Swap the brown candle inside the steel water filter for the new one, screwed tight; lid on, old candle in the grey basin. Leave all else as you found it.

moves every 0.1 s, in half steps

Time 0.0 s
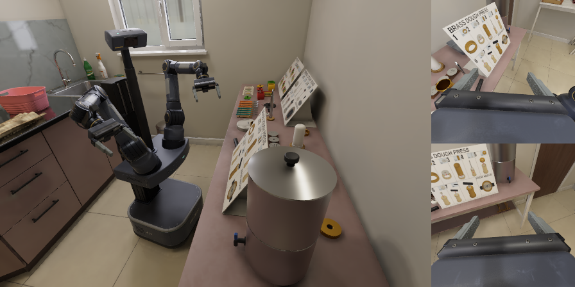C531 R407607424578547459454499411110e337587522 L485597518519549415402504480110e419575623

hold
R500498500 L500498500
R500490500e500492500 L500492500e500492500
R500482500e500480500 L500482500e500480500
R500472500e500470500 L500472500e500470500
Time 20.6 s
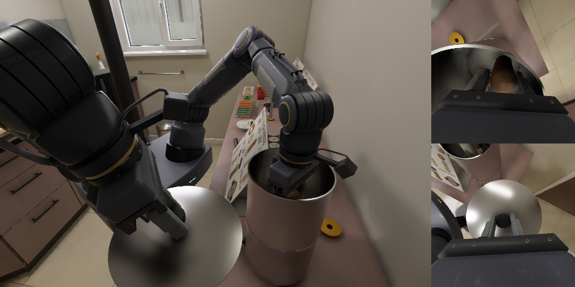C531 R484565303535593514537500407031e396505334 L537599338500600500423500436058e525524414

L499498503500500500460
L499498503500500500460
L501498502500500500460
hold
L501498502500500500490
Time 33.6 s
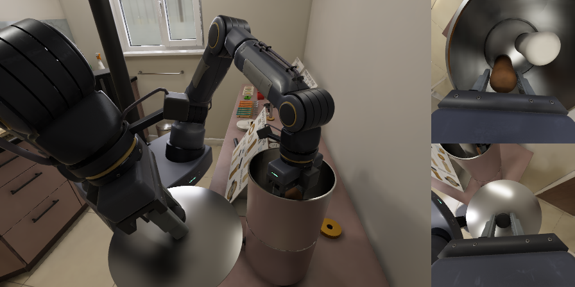C531 R484565303535593514537500407031e396505334 L537598338500600500590500544057e508516407

L499498503500610500500
L499498503500614500500
L499498503500614500500
L500500504500612500500
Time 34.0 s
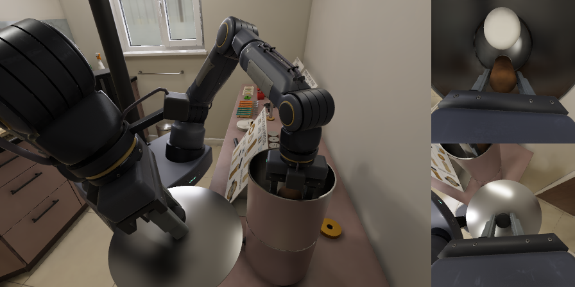C531 R485565303535593514537500407031e396505334 L537598338500600500593500463057e513517410

L499500503500612500500
L499498503498612501500
L499498503498614501500
L499498503500614500500
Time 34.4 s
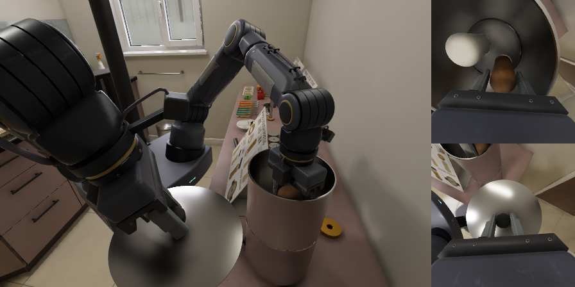C531 R485565303535593514537500407031e396505334 L537598338500600500536500407057e518519412

L499500503500616500500
L499498503500608500500
L499500503500566500500
hold
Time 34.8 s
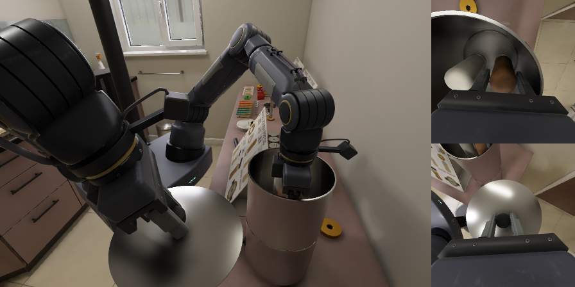C531 R485565303535593514537500407031e396505334 L537598338500600500475500403057e522522413

hold
L499498503500500500460
L499498503500500500460
L499498503500500500460
hold
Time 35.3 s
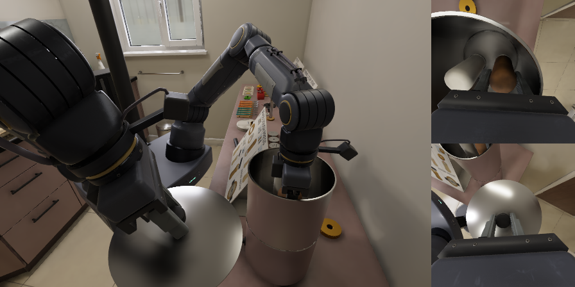C531 R485565303535593514537500407031e396505334 L537598338500600501475500403051e522522413

L499498503499500498490
L501498502499500498490
L501498502500492500490
L499498503500454500500
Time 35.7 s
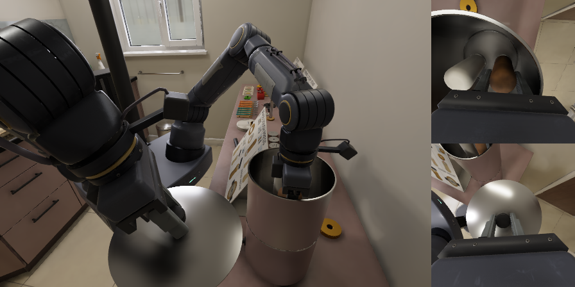C531 R484565303535593514537500407031e396505334 L537598338500600500481500402050e522522413

L499498503500412500500
L499498503500390500500
L499498503500386500500
L499498503500388500500
